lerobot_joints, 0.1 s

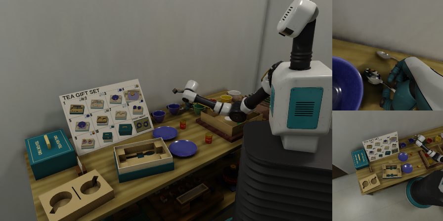R joints 31 25 80 -11 -91 64, 518 -501 1, -1 0 -100, 28 -96 0, 5, tips 17 33 106, 18 61 108, 6 44 74, -10 40 66, -21 39 60. Torso joints 278. Base. Camera 251 887 673, 26 -86 -43, -96 -27 -3
{"j1.pos": 30.5, "j2.pos": 24.5, "j3.pos": 80.2, "j4.pos": -11.4, "j5.pos": -91.4, "j6.pos": 63.7, "grip.pos": 5, "thumb_x.pos": 17.5, "thumb_y.pos": 32.8, "thumb_z.pos": 106.5, "index_x.pos": 18.2, "index_y.pos": 61.4, "index_z.pos": 107.5, "middle_x.pos": 6.1, "middle_y.pos": 43.5, "middle_z.pos": 74.3, "ring_x.pos": -9.8, "ring_y.pos": 39.8, "ring_z.pos": 65.8, "little_x.pos": -21.3, "little_y.pos": 39.3, "little_z.pos": 59.9, "t1.pos": 277.6, "forward.pos": 0.0, "left.pos": 0.0, "turn_left.pos": 0.0}

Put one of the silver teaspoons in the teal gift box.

{"j1.pos": 30.5, "j2.pos": 24.6, "j3.pos": 80.3, "j4.pos": -11.4, "j5.pos": -91.4, "j6.pos": 63.7, "grip.pos": 0, "thumb_x.pos": 17.5, "thumb_y.pos": 37.8, "thumb_z.pos": 106.5, "index_x.pos": 18.2, "index_y.pos": 56.4, "index_z.pos": 107.5, "middle_x.pos": 6.0, "middle_y.pos": 43.8, "middle_z.pos": 73.8, "ring_x.pos": -9.8, "ring_y.pos": 39.8, "ring_z.pos": 65.8, "little_x.pos": -21.1, "little_y.pos": 39.3, "little_z.pos": 60.0, "t1.pos": 277.6, "forward.pos": 0.0, "left.pos": 0.0, "turn_left.pos": 0.0}
